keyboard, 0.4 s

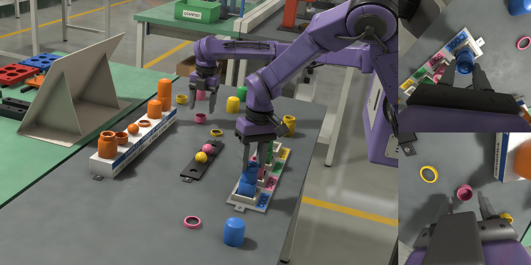R 65 622 1536, 0 100 0, -94 0 33, 61. L 185 574 1065, 0 100 0, -93 0 -37, 40. Base. Camera 682, 4 42 90, 100 -9 0

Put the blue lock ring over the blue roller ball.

L> z15
